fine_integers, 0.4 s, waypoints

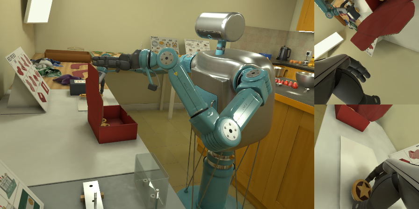R 594 -483 30, 0 0 -100, 64 77 0, 31, tips 15 15 124, 15 79 125, 7 43 71. L 680 153 330, 100 6 0, -6 99 14, 45, tips 15 -17 124, 21 -77 125, 4 -77 125. Base. Camera 784 923 458, -36 -88 -31, -93 35 10
59375,-48266,3020,10723,29506,60,3141,1535,1473,12408,1518,7885,12535,653,4344,7090,68029,15257,32977,672,15712,1612,4517,1513,-1671,12416,2088,-7685,12511,377,-7693,12500,0,0,0

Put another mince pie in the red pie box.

58977,-42203,7803,10725,29501,64,1473,1537,2239,12320,1585,7164,12530,654,4346,6722,68024,15257,32962,671,15710,1610,4555,1522,-1644,12416,2061,-7693,12506,379,-7700,12496,-7,16,5
